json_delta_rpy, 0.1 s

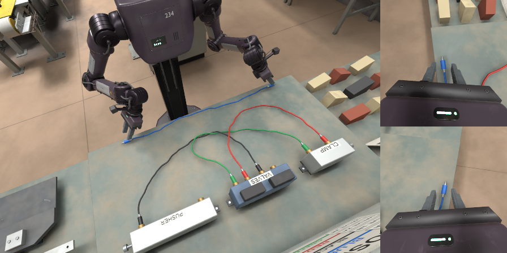R 339 -318 57, 15 -57 -81, -97 -26 0, 38. L 340 449 56, 12 57 -81, 98 -21 0, 38. Base. Camera 893 -139 783, -53 12 -84, 37 92 -10

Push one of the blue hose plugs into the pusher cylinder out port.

{"right": {"position": {"x": 1.4, "y": -5.6, "z": -10.8}, "rotation": {"roll": 0.0, "pitch": 0.0, "yaw": -1.0}}, "left": {"position": {"x": 0.5, "y": 3.3, "z": -11.7}}}
